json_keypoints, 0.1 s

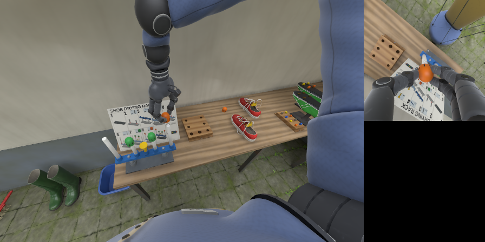R 535 -10 378, -2 0 -100, -64 76 1, 23, tips 0 -22 175, 15 23 177, -15 23 177. Base. Head -10 47. Camera 134 -17 763, 66 -11 -74, -17 -99 0
{"arm": {"points": [536.7, -9.7, 498.1, 548.8, -26.1, 377.9, 521.0, 6.9, 378.3], "thumb": [0.0, -22.4, 175.0], "index": [15.2, 23.4, 177.3], "middle": [-15.2, 23.0, 177.4]}, "base": [0.0, 0.0, 0.000], "head": [-0.169, 0.827]}

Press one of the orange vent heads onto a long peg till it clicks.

{"arm": {"points": [531.9, -17.1, 473.9, 538.3, -26.6, 353.6, 520.2, -4.9, 354.2], "thumb": [0.0, 15.8, 153.9], "index": [15.2, -11.4, 161.3], "middle": [-15.2, -10.0, 162.0]}}
